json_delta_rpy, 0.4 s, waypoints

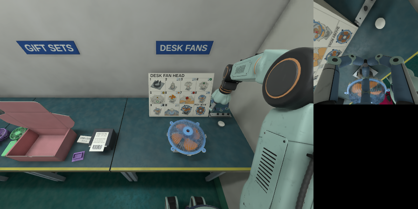R 500 -139 171, 0 -1 -100, -99 -11 0, 10, tips 0 -14 132, 11 6 132, -11 7 132. Base. Camera 53 210 708, 67 0 -74, 0 -100 0

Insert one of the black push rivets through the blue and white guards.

{"arm": {"position": {"x": -53.0, "y": 63.9, "z": 9.6}, "rotation": {"roll": 0.4, "pitch": 0.6, "yaw": 24.2}, "grip": 0.00, "thumb": {"thumb_x": 0.0, "thumb_y": 4.8, "thumb_z": -2.6}, "index": {"index_x": -6.1, "index_y": -3.9, "index_z": -4.0}, "middle": {"middle_x": 6.3, "middle_y": -3.9, "middle_z": -4.3}}, "base": {"forward": -0.1, "left": -0.5, "turn_left": 0.0}}
